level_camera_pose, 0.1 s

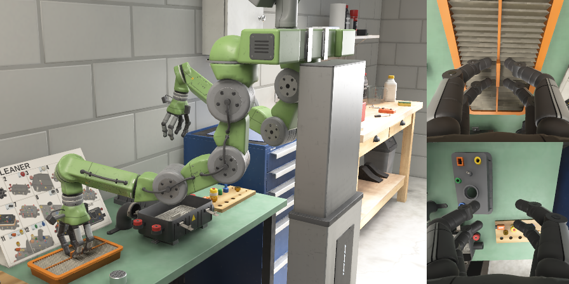R -156 419 1941, -17 98 12, 58 0 82, 53, tips 18 -34 146, 18 35 147, -18 34 146, -18 -34 146. L -407 648 1348, 0 100 0, -80 0 60, 17, tips 18 17 146, 18 -17 147, -18 -17 147, -18 17 146. Base. Camera 1480, 0 23 97, 100 -1 0
R461605735483598512558500582053t500500500i500500500m500500500r500500500 L398662587500600500420500560017t500500500i500500500m500500500r500500500 B500500500

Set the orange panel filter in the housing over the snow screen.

Rr500499500 L398662587500600500420500560007t500495500i500506500m500506500r500495500
